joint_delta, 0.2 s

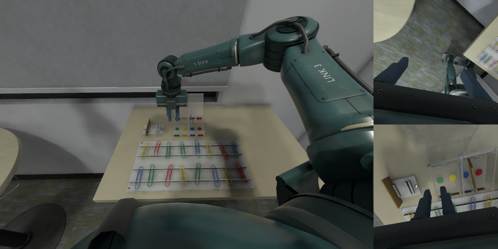R joints 108 27 -119 84 -71 72 -109, 521 -142 70, -1 1 -100, -36 -93 -1, 20. L joints -8 137 21 84 136 -101 11, 390 395 374, 0 0 -100, 0 -100 0, 110. Torso joints 374. Base. Head -22 44. Camera 105 -31 444, 67 -27 -69, -38 -93 0

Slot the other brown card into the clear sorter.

R475418523416513514505500 B500500500 E501500
